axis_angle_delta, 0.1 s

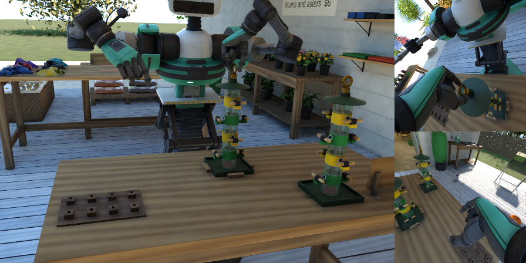R 561 -298 363, -20 38 -90, 88 48 1, 45, tips 15 6 125, 15 88 126, 7 43 74, -10 40 66, -21 39 59. L 442 45 384, 0 0 -100, 79 62 0, 13, tips 16 -27 125, 15 -66 125, 6 -43 74, -10 -40 66, -22 -39 60. Base. Camera 1602 -411 546, -92 26 -31, 26 96 3

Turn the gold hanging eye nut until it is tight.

right position: -0.1 0.0 0.1; rotation: 0.64 -0.76 0.11 0.1; gripper: 4.5; thumb: 0.0 0.0 0.0; index: 0.0 0.0 0.0; middle: 0.0 0.0 0.0; ring: 0.0 0.0 0.0; little: 0.0 0.1 -0.1
left position: 0.0 0.1 1.1; rotation: 0.02 -0.02 1.00 17.0; gripper: 1.2; thumb: -0.2 0.0 -0.1; index: 0.0 0.0 0.0; middle: 0.0 0.0 0.0; ring: 0.0 0.0 0.0; little: 0.0 0.0 0.0
base: 0.0 0.0 0.0
